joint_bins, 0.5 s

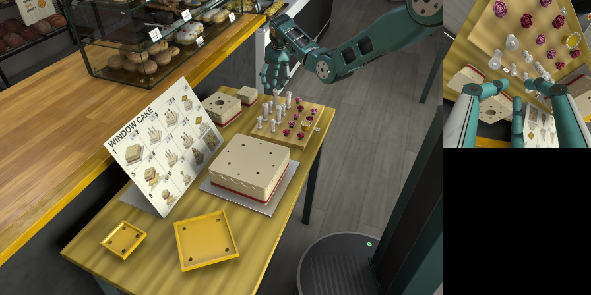R joints 58 39 67 -16 -81 -138, 360 -457 135, 11 17 -98, 16 97 18, 32, tips 0 -26 152, 21 12 152, -21 12 152. Torso joints 749. Base. Camera 442 666 782, 10 -75 -65, -100 -7 -7

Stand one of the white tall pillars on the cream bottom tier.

142 105 167 133 148 65 56 128 128 128 128 128 128 128 128 128 128 128 128 128
